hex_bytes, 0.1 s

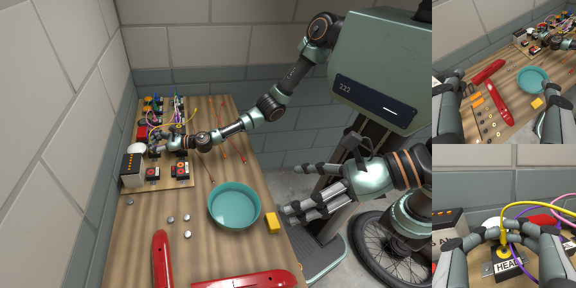R -270 622 688, -99 11 11, 11 -1 99, 4, tips 0 -13 129, 12 6 131, -12 9 130. L 164 345 252, -76 61 21, 42 22 88, 126, tips 0 75 145, 12 -74 147, -12 -74 147. Base. Camera 710, 2 67 74, 100 -2 0

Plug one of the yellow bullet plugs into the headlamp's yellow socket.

7C9802805800800800FFF80080E7F38007F37F38007F37F3800800800800800800000800800800800800800800800800800800800
